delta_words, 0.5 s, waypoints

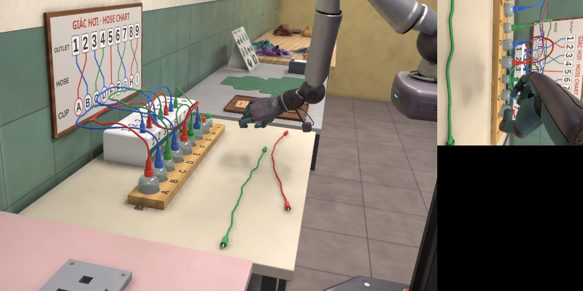R 129 458 1404, -35 70 63, -90 -7 -43, 15, tips 18 26 106, 17 68 108, 6 44 74, -10 40 66, -21 39 60. Base. Camera 566, 2 35 94, 100 -6 0

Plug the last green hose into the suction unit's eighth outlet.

R right 54 up 5 away 57 tipaway 2 cw 33 tipright 3 open 1t500500500i500500500m500500499r500500500l500500500 B500500500
